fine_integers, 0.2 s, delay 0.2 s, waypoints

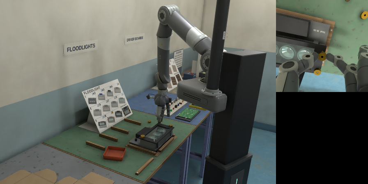R 450 -14 118, -1 -1 -100, 54 -84 0, 19, tips 0 -22 176, 30 105 172, 0 21 178, -30 94 177. Base. Camera -789 1114 830, 76 -57 -31, -59 -81 4
44961,-1362,11810,30123,8813,-124,1913,0,-2188,17565,3034,10519,17211,0,2055,17789,-3034,9428,17657,0,0,0

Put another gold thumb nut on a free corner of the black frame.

44999,-1400,11681,30150,8813,28,470,0,-1116,17156,3034,10845,16991,0,293,17104,-3034,9507,17603,-11,1,-1
